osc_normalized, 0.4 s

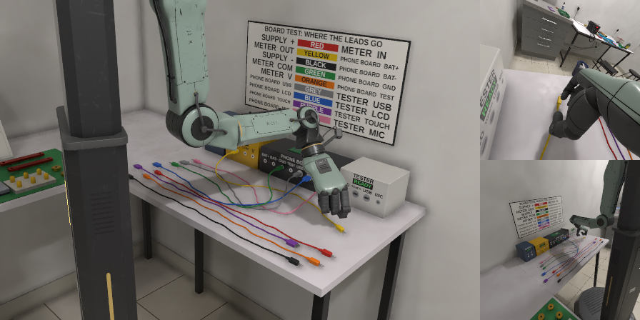R 490 -53 36, 20 1 -98, -11 -99 -3, 19, tips 22 30 129, 23 83 130, 8 53 89, -13 49 80. Base. Camera -195 -1003 643, 36 85 -38, 93 -38 3

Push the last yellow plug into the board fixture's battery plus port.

[-0.022, 0.024, -0.005, 0.004, 0.002, -0.668, 0.67, 0.000, 0.000, 0.000, 0.000, 0.000, 0.000, 0.000, 0.000, 0.000, 0.000, 0.000, 0.000, 0.000, 0.000, 0.000]
